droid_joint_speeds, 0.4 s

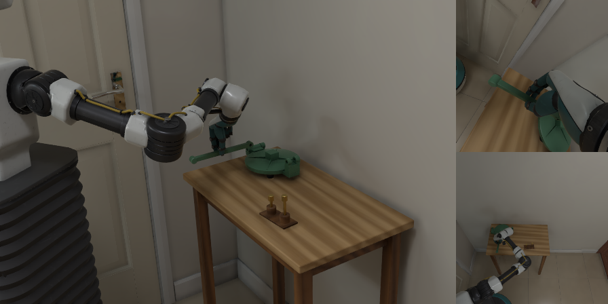R joints 8 72 99 99 -69 -45, 437 -448 111, 1 1 -100, 64 77 2, 9, tips 15 34 125, 23 57 126, 6 58 126, -10 43 56, -22 42 51. Torso joints 314. Base. Camera -1026 -1244 810, 82 43 -39, 44 -90 -6

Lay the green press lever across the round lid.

[0.15, -0.18, -0.07, -0.52, 0.09, 0.70, 1.00, 0.000, 0.000, 0.000, 0.000, 0.000, 0.000, 0.000, 0.000, 0.000, 0.000, 0.000, 0.000, 0.000, 0.000, 0.000, 0.000, 0.000, 0.000, 0.000]
